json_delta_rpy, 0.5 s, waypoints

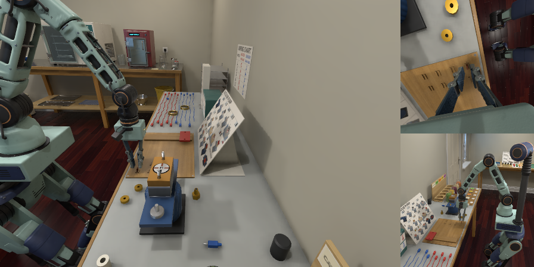R 413 22 47, 0 0 -100, -100 0 0, 19. Base. Camera 631 -600 514, 6 88 -47, 100 -5 3

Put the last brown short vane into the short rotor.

{"arm": {"position": {"x": -0.1, "y": -0.7, "z": -13.1}, "grip": 0.00}, "base": {"forward": 0.1, "left": 0.2, "turn_left": 0.0}}
